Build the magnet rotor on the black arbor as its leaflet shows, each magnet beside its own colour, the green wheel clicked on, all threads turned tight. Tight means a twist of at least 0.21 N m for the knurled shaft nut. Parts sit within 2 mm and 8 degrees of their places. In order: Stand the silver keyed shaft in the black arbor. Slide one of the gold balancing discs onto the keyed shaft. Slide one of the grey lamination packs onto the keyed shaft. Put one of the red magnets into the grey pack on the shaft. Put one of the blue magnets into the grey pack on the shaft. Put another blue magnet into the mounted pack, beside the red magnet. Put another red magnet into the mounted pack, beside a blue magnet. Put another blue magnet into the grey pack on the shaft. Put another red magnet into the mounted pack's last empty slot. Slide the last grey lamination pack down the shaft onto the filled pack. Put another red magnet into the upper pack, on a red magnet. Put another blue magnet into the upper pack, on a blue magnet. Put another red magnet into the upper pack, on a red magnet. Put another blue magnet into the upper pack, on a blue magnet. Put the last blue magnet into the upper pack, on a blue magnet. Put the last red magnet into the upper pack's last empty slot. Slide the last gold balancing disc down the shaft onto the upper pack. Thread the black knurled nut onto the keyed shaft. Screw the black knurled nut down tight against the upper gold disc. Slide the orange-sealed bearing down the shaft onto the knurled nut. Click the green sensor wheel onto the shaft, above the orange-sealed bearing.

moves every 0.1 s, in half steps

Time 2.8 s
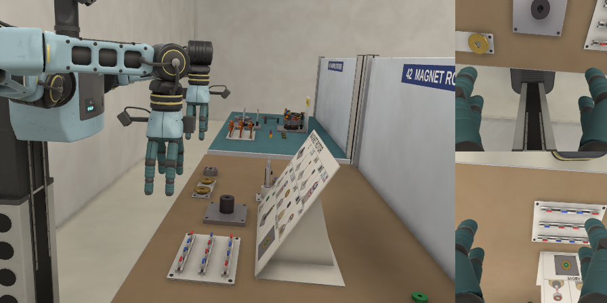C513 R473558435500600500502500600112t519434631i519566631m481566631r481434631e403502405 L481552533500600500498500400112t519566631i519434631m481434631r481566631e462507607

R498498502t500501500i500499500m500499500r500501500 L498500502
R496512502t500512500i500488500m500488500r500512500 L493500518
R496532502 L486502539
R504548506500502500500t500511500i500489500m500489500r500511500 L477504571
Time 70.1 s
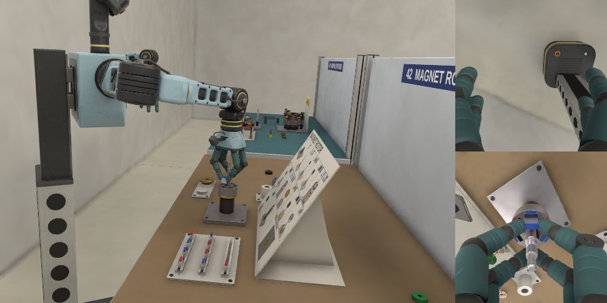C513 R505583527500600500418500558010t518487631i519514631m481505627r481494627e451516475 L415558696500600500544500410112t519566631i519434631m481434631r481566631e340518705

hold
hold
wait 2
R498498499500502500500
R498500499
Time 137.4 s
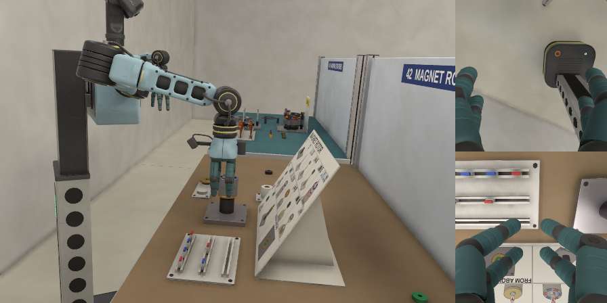C513 R501580485500600499509501600022t519481632i519519631m481519631r481481631e427507486 L425558711500600500542500409112t519566631i519434631m481434631r481566631e350518721

R491562416
R490568410500502500500
R489570419
R491572433
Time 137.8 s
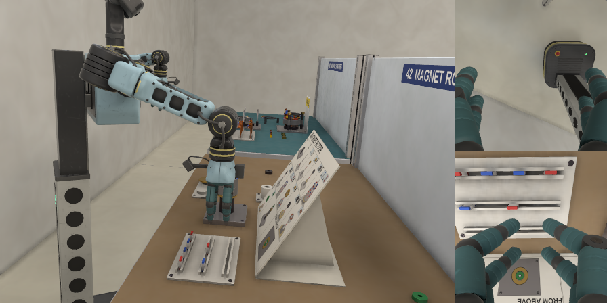C513 R500591471500600501509499600024t519480632i519520631m481520631r481480631e430509485 L425558711500600500542500409112t519566631i519434631m481434631r481566631e350518721

R494568456
R497560476
R498542492
hold
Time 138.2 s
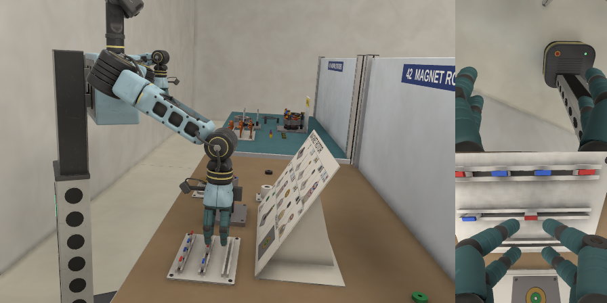C513 R500602465500600500510500600024t519480632i519520631m481520631r481480631e434512485 L425558711500600500542500409112t519566631i519434631m481434631r481566631e350518721

hold
hold
R498504499
R500512500
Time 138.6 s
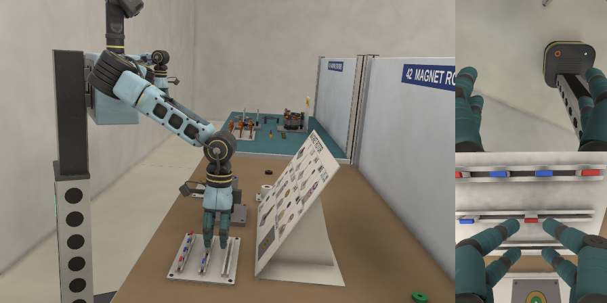C513 R499603465500600500510500600024t519480632i519520631m481520631r481480631e434512485 L425558711500600500542500409112t519566631i519434631m481434631r481566631e350518721

R499520502
R499522502
R497518501
hold
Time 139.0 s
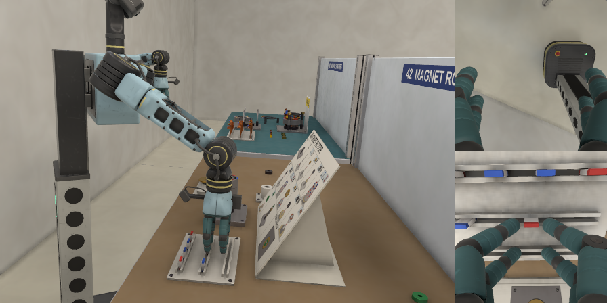C513 R499607465500600500510500600024t519480632i519520631m481520631r481480631e436513485 L425558711500600500542500409112t519566631i519434631m481434631r481566631e350518721

hold
hold
hold
Rt500506500i500494500m500495500r500506500
hold
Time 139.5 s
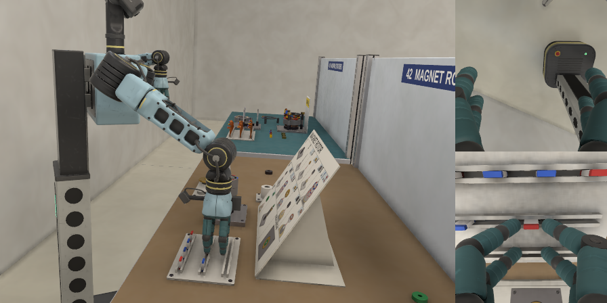C513 R499607465500600500510500600019t519483632i519518631m481518631r481482631e436513484 L425558711500600500542500409112t519566631i519434631m481434631r481566631e350518721

Rt500506500m500495500
Rt500505500i500495500m500495500r500505500
Rt500502499i500497499m500499499r500502499
Rt500507496i500489495m500491496r500509496
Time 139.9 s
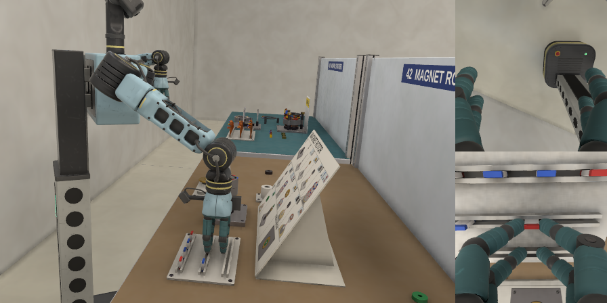C513 R499607465500600500510500600013t519486632i519515632m481514631r481487631e436513484 L425558711500600500542500409112t519566631i519434631m481434631r481566631e350518721

Rt500512494i500481491m500485493r500516492
Rt500514493i500478489m500482491r500518491
R499484502t500514494i500478489m500486493r500514493
R500460504t500514494
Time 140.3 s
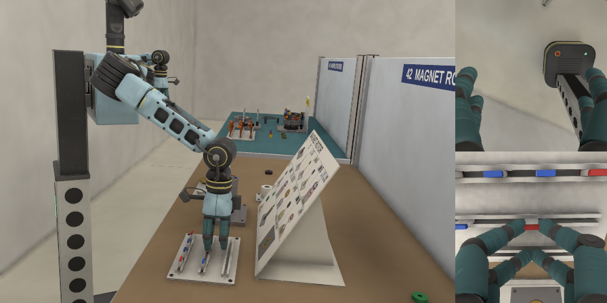C513 R499606465500600500510500600010t519488630i519514631m481506627r481495627e436513485 L425558711500600500542500409112t519566631i519434631m481434631r481566631e350518721

R501434519i500477489e472486501
R504416543e465484501
R506408569e464478503
R506410590
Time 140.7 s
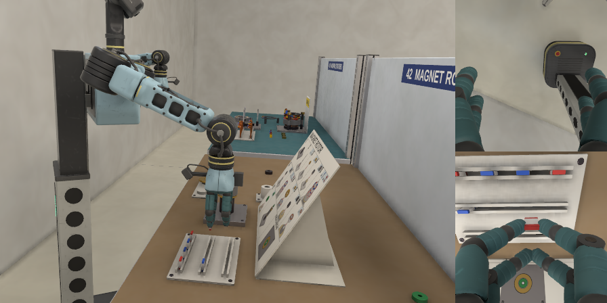C513 R500592472500600499510501600010t519488630i519514631m481506627r481495627e430510485 L425558711500600500542500409112t519566631i519434631m481434631r481566631e351518721

R506414601
R508418607
R509420609
R509420609
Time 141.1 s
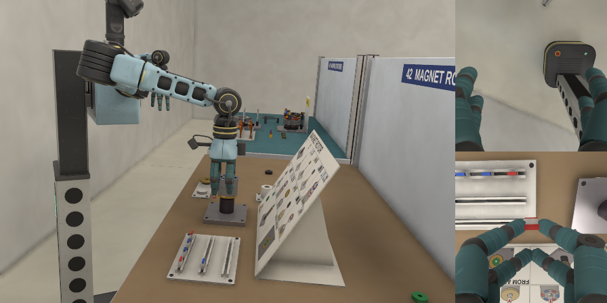C513 R502579490501600499510501600010t519488630i519514631m481506627r481495627e427506486 L425558711500600500542500409112t519566631i519434631m481434631r481566631e350518721

R509422609
R510426612
R509434617504498502500e536510497
R509444621
